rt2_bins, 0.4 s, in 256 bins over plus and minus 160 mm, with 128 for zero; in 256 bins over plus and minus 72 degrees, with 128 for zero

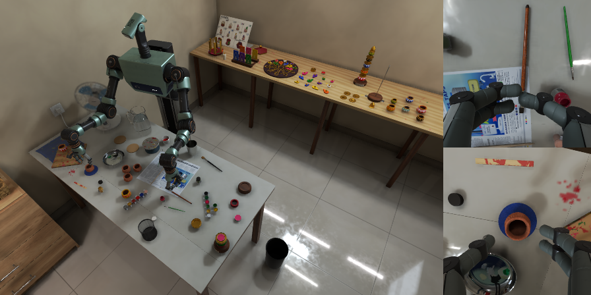R 611 -251 97, 2 0 -100, -2 -100 0, 61, tips 0 -40 145, 12 39 147, -12 39 147. L 574 388 73, 0 2 -100, 97 -25 0, 0, tips 0 10 129, 12 -3 130, -12 -10 130. Base. Camera 1333 1025 1377, -64 -27 -72, -36 93 -3

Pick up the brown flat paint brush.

0 127 128 125 128 129 128 122 128 128 128 128 128 128 128 128 128 128 130 131 128 128 128 255 128 125 126 128 131 127 128 130 127 128 128 128
